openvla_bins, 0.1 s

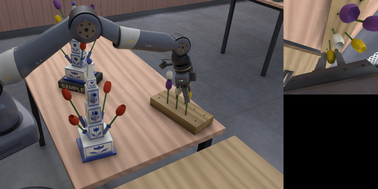R 183 8 1118, 23 84 49, 28 -54 79, 30. Base. Camera 759, 3 -83 -56

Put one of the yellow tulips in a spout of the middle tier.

128 128 128 128 128 128 63 128 128 128
